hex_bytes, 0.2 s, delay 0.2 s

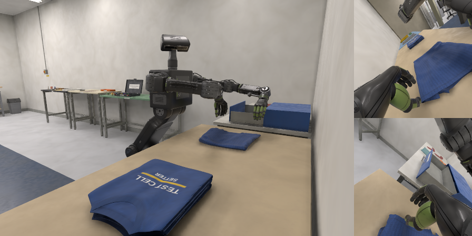R 297 279 1434, -1 100 0, 54 1 84, 37, tips 15 21 124, 21 73 125, 4 73 125, -12 72 122, -28 75 109. L 528 279 1315, -15 97 -21, 52 25 81, 36, tips 15 -21 124, 21 -72 125, 4 -72 126, -13 -73 121, -27 -75 109. Base. Camera 1202, 0 21 98, 100 0 0

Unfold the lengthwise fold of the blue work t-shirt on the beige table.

7FF7E487484380C8009DB8008008008008008008008008008008008008008008007E87F387F7CD7F68039FA800800800800800800800800800800800800800800800800800800
